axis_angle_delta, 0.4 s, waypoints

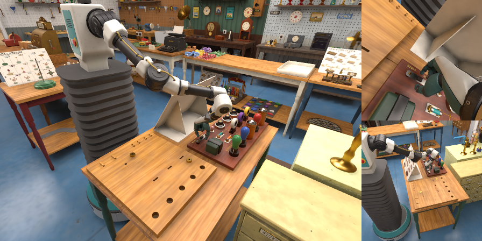R 258 -587 28, 1 -10 -99, -17 98 -10, 20, tips 15 22 124, 15 71 126, 6 43 72, -10 41 64, -21 39 58. Base. Camera -354 -1104 597, 57 64 -51, 75 -66 1

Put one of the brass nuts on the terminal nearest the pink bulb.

position: 0.0 -0.1 1.2; gripper: 2.0; thumb: 0.0 0.0 0.0; index: 0.0 0.0 0.0; middle: 0.0 0.1 0.2; ring: 0.0 0.0 0.1; little: 0.1 0.0 0.1
base: 0.0 0.0 0.0
